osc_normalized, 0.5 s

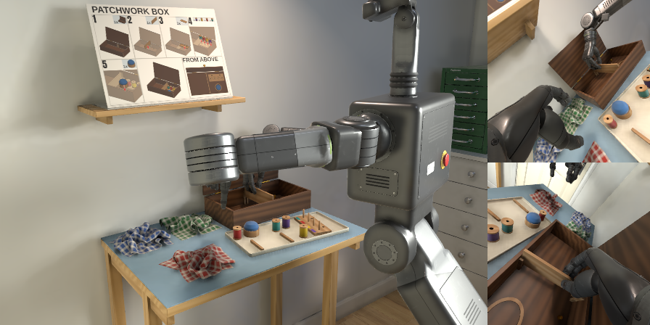R 580 -135 81, -5 4 -100, 23 97 3, 1, tips 16 39 125, 24 55 126, 6 55 125, -10 43 56, -22 42 51. L 462 177 171, 26 -22 -94, -73 60 -34, 73, tips 15 -2 125, 24 -90 126, 6 -91 125, -10 -40 66, -21 -39 60. Base. Camera -393 1082 604, 62 -74 -26, -77 -64 -2

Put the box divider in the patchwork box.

[0.000, -0.001, -0.064, 0.000, 0.000, 0.000, 1.00, 0.000, 0.000, 0.000, 0.000, 0.000, 0.000, 0.000, 0.000, 0.000, 0.000, 0.000, 0.000, 0.000, 0.000, 0.000, 0.000, 0.000, 0.000, 0.000, 0.000, 0.000, -0.53, 0.000, 0.000, 0.000, 0.000, 0.000, 0.000, 0.000, 0.000, 0.000, 0.000, 0.000, 0.000, 0.000, 0.000, 0.000, 0.000, 0.000, 0.000]
